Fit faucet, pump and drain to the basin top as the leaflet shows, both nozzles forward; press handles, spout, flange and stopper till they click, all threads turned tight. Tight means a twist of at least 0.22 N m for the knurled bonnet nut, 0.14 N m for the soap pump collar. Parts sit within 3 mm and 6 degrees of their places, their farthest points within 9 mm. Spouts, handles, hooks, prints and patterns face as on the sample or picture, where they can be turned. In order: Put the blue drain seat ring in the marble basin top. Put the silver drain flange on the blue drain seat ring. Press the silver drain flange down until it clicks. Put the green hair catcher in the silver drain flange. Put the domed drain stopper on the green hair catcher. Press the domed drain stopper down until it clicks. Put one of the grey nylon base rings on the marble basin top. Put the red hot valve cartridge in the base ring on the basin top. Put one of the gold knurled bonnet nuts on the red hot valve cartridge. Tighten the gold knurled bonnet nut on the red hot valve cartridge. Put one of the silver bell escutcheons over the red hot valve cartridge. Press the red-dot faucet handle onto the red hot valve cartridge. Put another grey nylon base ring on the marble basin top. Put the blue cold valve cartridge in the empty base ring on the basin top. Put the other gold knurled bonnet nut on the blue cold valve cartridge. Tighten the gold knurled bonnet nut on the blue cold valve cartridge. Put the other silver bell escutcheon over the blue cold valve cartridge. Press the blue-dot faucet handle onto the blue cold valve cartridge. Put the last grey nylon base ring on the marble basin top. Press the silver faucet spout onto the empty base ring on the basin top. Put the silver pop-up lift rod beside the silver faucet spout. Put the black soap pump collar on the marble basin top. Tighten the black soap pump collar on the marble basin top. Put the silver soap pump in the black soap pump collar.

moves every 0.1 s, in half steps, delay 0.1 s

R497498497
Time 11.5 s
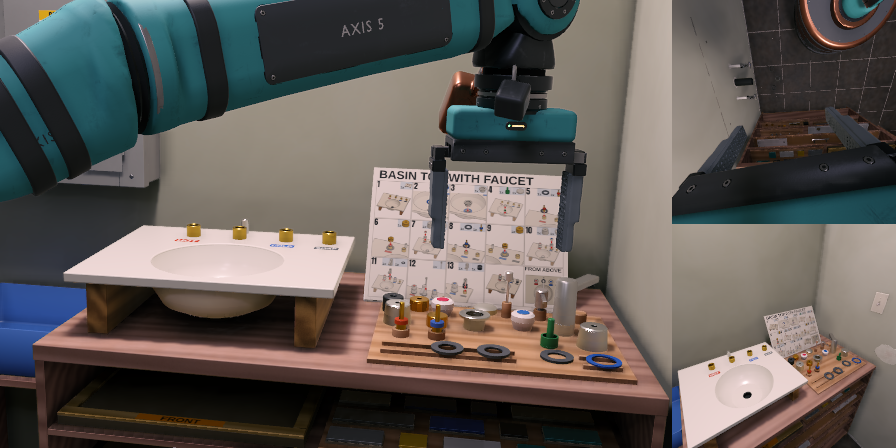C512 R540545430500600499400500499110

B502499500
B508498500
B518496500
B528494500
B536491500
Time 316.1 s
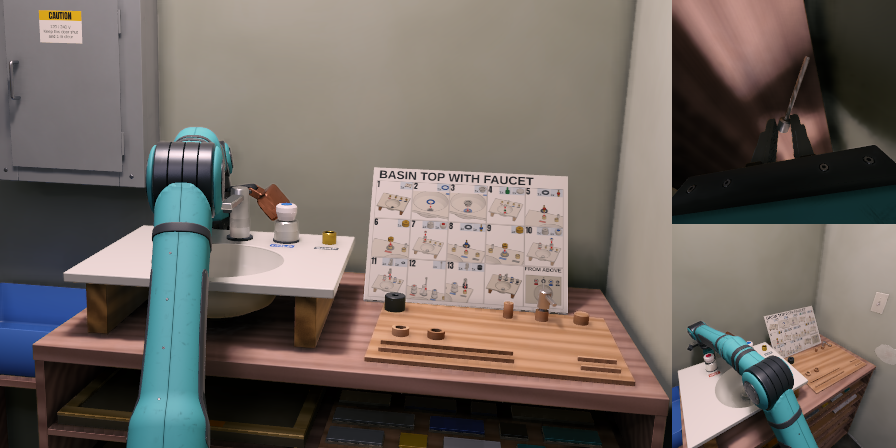C512 R442620696518598500528495596019

R505464496500498500500
R510450494
R518430491498496501500
R525414488498494501500
R536404483496492502500
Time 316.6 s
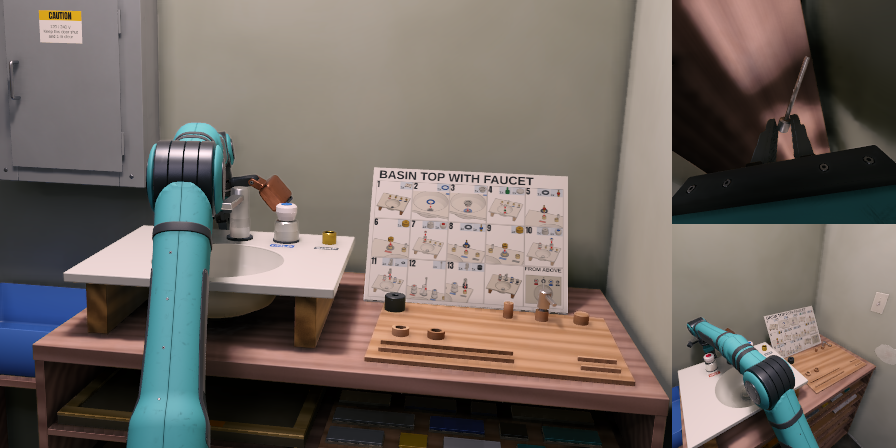C512 R443613695518598500527496596019

R546396479496492502500
R554398474496492502500
R561400469497490503500
R567406462497488503500
R572412455497488503500
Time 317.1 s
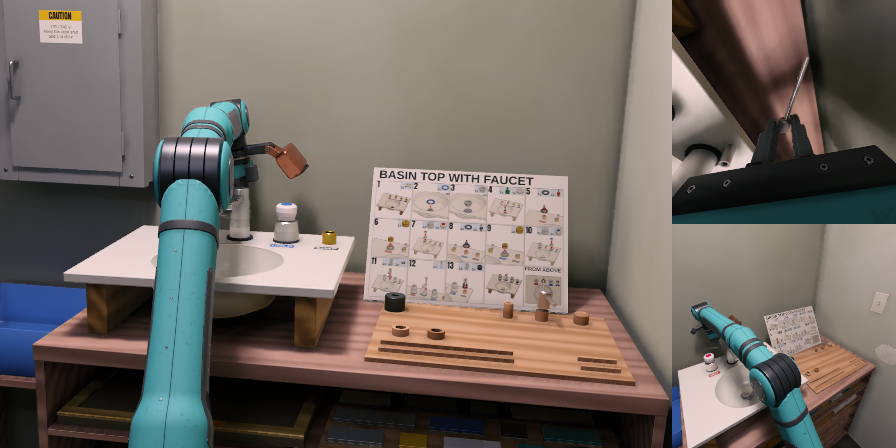C512 R452594691517599498521498598019

R576420447498488501500
R575428441498488501500
R576434432500486500500
R575442424501486502500
R573452418501486502500
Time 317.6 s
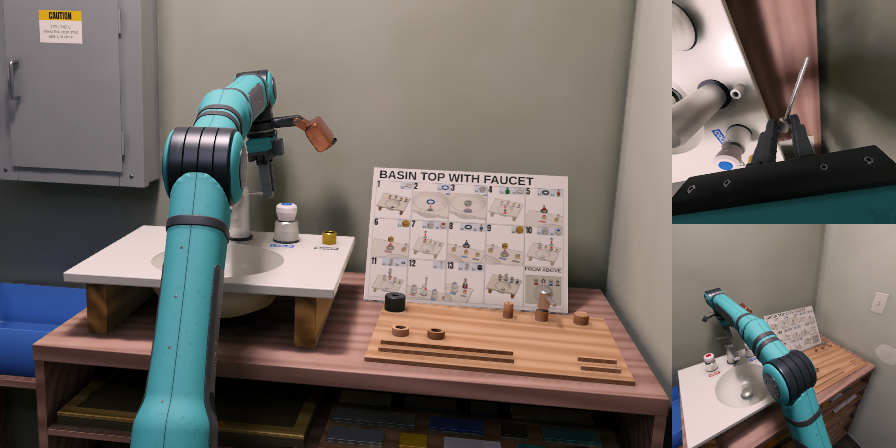C512 R469577680515599498511500599019

R570458413501486502500
R568466407500486500500
R564474403500486500500
R560480398500486500500
R555488396500486500500
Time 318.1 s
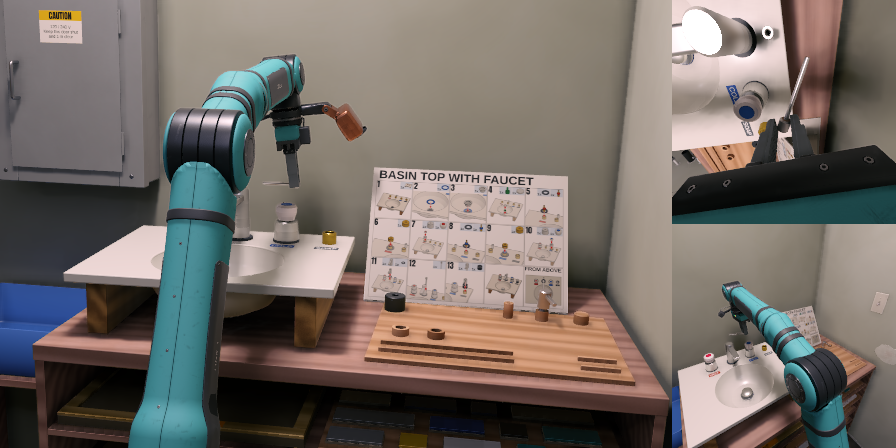C512 R483570662514599500501500600019

R549496392500486500500
R546504390501486502500
R539514389501486502500
R534524389501486502500
R527540392498486501500
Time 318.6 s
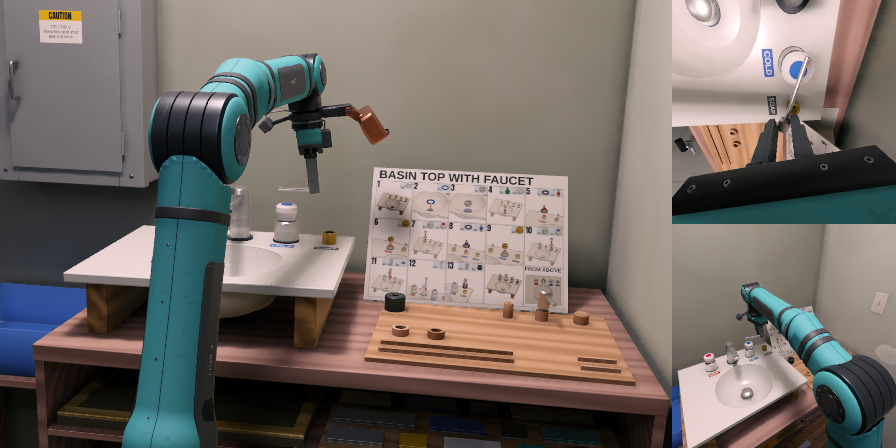C512 R493570642513599502492499600019

R522552400500486500500
R515566416
R508574434500492500500
R503574455
R501566476
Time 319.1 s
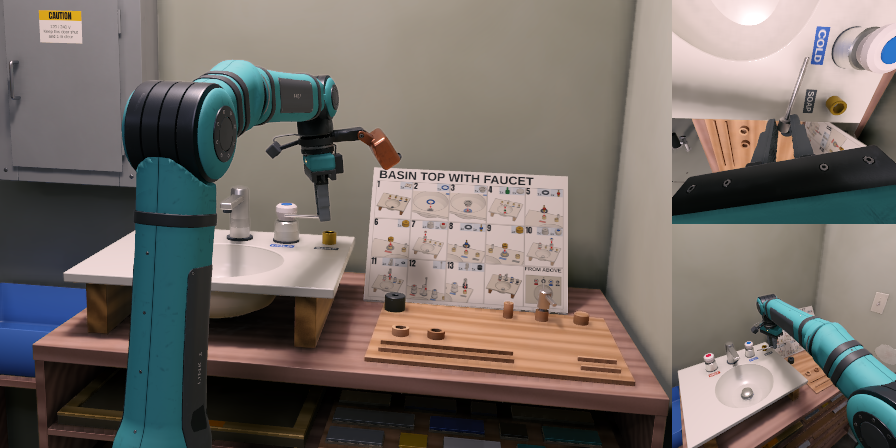C512 R497581623512599503484499599019

R499548487
R500532494
R498516496
hold
hold
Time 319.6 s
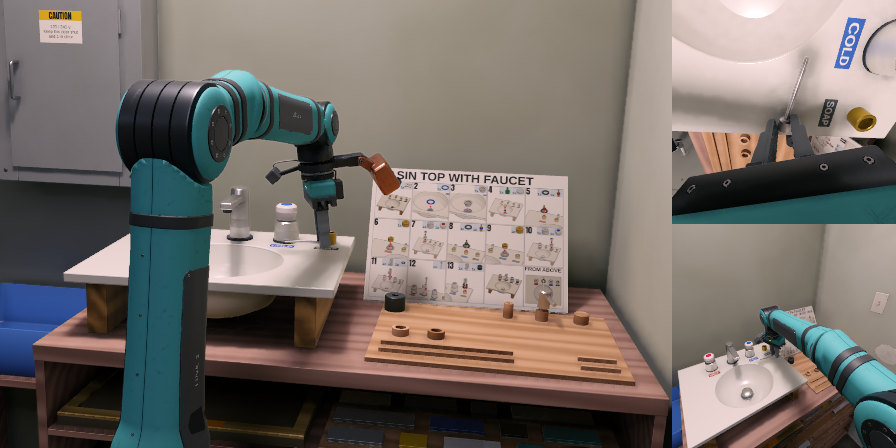C512 R497592620512599502482500598019

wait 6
R497498499
hold
hold
R497504499500500500490
R499512498
R499518498
R499520498
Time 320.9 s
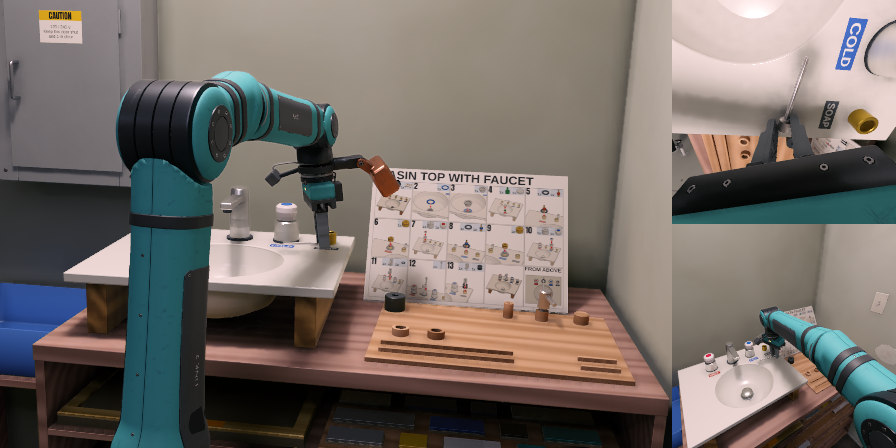C512 R497593620512599502482500598019

R499514498
R499510498500500500510
R499504498500500500509
hold
hold
